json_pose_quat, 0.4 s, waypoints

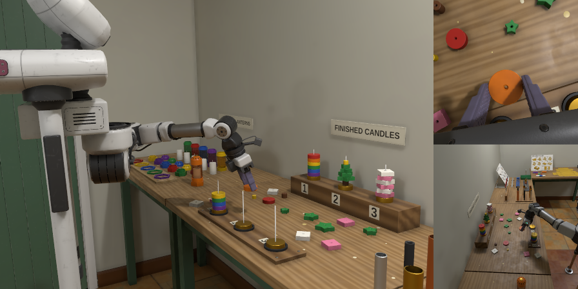R 712 122 108, 37 0 -93, 1 -100 0, 46. Base. Camera 161 -1128 483, 32 93 -17, 94 -33 -3
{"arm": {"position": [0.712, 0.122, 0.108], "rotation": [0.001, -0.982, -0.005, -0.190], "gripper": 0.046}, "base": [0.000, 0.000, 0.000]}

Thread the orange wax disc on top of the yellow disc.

{"arm": {"position": [0.655, 0.147, 0.162], "rotation": [-0.001, -0.982, -0.003, -0.191], "gripper": 0.041}}
